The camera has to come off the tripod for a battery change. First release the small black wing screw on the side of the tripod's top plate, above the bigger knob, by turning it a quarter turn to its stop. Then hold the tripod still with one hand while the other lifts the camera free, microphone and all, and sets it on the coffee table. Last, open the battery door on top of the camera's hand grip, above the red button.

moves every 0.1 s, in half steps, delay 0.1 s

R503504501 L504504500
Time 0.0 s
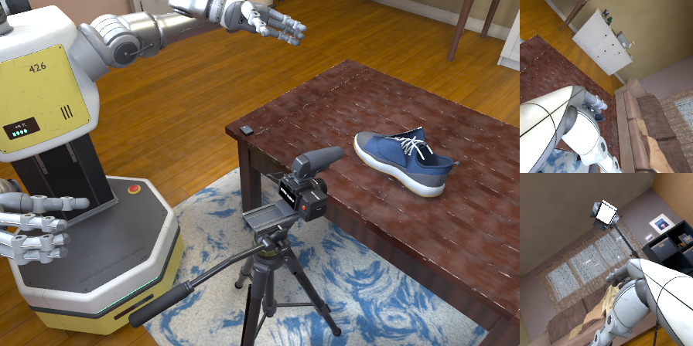C543 R429604343598512516519457412104t509490633i525612635m507613635r489613631e328684360 L509594467567512427434465433104t509510633i525388635m507387635r489387631e479619558

Le499482503
Le491464512
Le488454519
Le486452515
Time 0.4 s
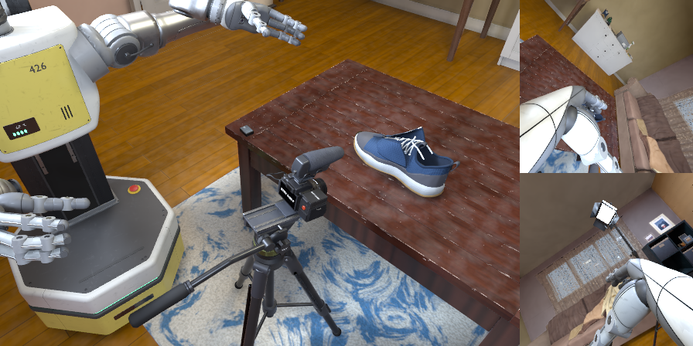C543 R429605343598511516519457412104t509490633i525612635m507613635r489613631e328684360 L509594467567512427434465433104t509510633i525388635m507387635r489387631e477617559

R503502498 Le486456515
Rt500502501i500498501m500498500r500498500 L501504497e490460511
R504504500t501505501i500494501m500494500r500494500 L497506490498504504500e494468506
R505510501501500502500t501508500i500491500m500491500r500491500 L490510478492510507500e498480501
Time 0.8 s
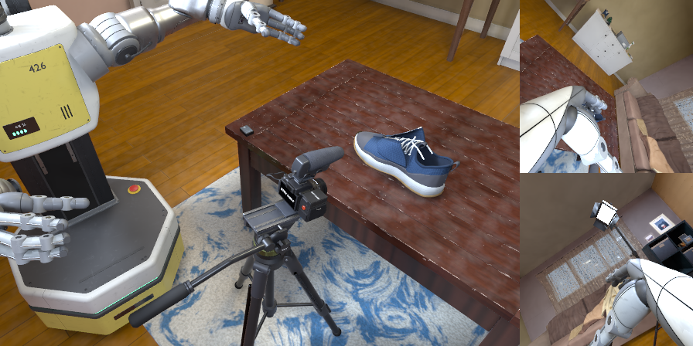C543 R429604343598511516519457412103t509492633i525610636m507611635r489612631e328684360 L509594467567512427434465433104t509510633i525388635m507387635r489387631e474609563

R506512503t502510500i500493499m500490500r500490500 L481516460488518512500e505486493
R506514503500500504500t502510500i500495498m500490500r500490500 L472522440483526519500e511486487
R507518505500498504500t502510500i500495499m500489500r500490500 L458526420477534525500
R510522506501498506500t502510500i500493500m500489500r500490500 L445530405468542533500
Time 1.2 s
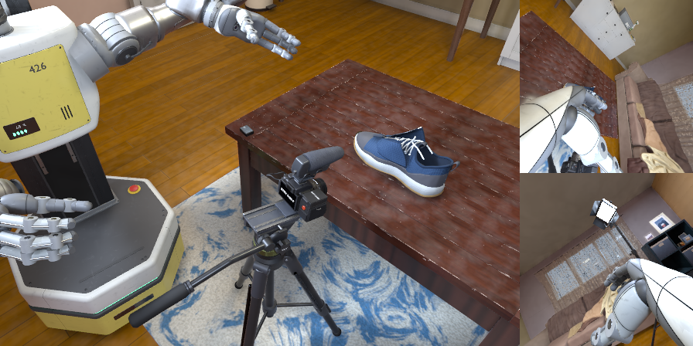C543 R430606344598513516520457412079t511504634i525600635m506598635r489599631e328684360 L503597456555511417430452447104t509510633i525388635m507387635r489387631e475606562

R511526507500498507500t502510500i500491500m500494500r500495500 L426534388458550548500
R514530508500498507500t501504500i500494500m500495500r500495500 L410532381451556563500e517494478
R514534508501498509500t500503500i500495500m500496500r500496500 L397524391448554577500e514492480
R515538510501498509500i500498500m500499500 L393512407446548587500
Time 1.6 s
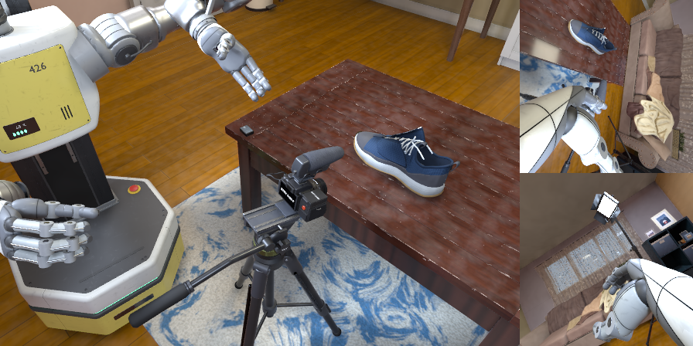C543 R432612346597518517523458412060t513514634i525590635m506589635r489590631e327685361 L485602433523496403443418490104t509510633i525388635m506387635r489387631e478604557

R516542512502498511500t501518498i500489499m500495499r500498500 L398496425449542595500
R520546514503498512500t500501500i500498500m500499500 L410480437452536600500
R521548516501498513500 L426466448456530602500e515488478
R521552516501496513500 L443456454457526604500e520496470
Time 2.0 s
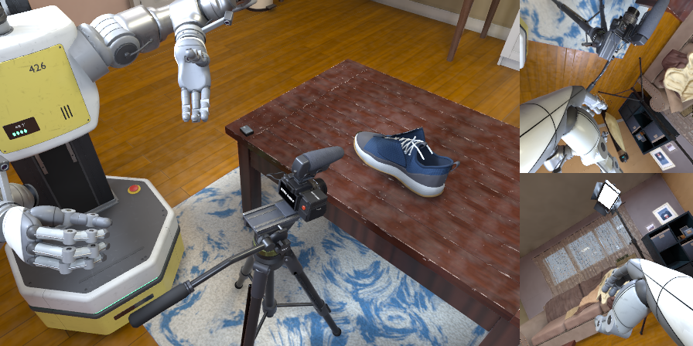C543 R435620348595525519528461412048t514521634i525585635m506586635r489587631e326687363 L464599418509470405510405531104t509510633i525388635m506387635r489387631e481604554

R521554516501496513500i500501500 L466446462459522605500
R523554516502496515500 L485442467463518607500
R523554516502498515500e488504503 L505444469467514610500
R521554516501498513500 L519448468469512610500
